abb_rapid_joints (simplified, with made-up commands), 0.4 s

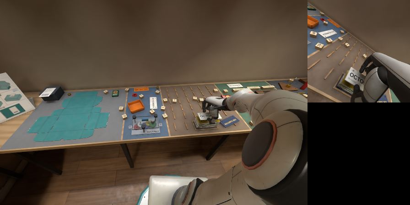R joints 32 -6 128 31 39 -77, 503 -164 857, -1 1 -100, 100 9 -1, 30, tips 23 32 157, 23 102 157, 9 64 89, -15 61 80, -31 60 72. Torso joints 362. Base. Camera 23 159 1433, 72 2 -69, 3 -100 0
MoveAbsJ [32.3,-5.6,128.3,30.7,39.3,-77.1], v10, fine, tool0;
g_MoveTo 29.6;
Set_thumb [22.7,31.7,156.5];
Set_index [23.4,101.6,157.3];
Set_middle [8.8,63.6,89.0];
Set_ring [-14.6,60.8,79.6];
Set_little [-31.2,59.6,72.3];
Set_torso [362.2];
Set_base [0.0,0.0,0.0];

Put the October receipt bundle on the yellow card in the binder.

MoveAbsJ [32.3,-5.0,128.9,32.2,38.3,-78.3], v20, fine, tool0;
g_MoveTo 14.3;
Set_thumb [23.3,40.4,153.7];
Set_index [24.4,94.6,154.9];
Set_middle [8.8,63.6,88.9];
Set_ring [-14.1,61.4,79.9];
Set_little [-29.9,59.1,73.2];
